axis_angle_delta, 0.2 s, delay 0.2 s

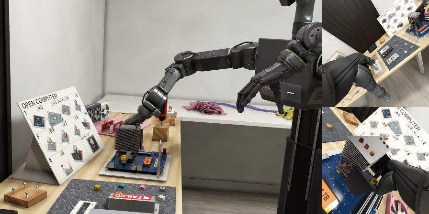R 551 -333 85, 0 1 -100, 94 -33 0, 8, tips 13 25 104, 13 54 105, 6 37 53, -9 36 47, -18 35 43. L 494 294 351, 0 0 -100, -87 50 0, 81, tips 13 10 103, 18 -89 104, 3 -90 105, -11 -90 102, -24 -88 86. Base. Camera 1113 924 513, -47 -86 -20, -88 47 6

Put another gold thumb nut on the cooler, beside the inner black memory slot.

right position: 0.0 0.0 -0.5; rotation: -0.95 -0.31 0.01 1.1; gripper: 0.0; thumb: 0.1 1.4 -0.4; index: 0.2 -1.4 -0.4; middle: 0.0 0.0 0.0; ring: 0.0 0.0 0.0; little: 0.0 0.0 0.0
left position: 0.0 0.0 0.0
base: 0.0 0.0 0.0
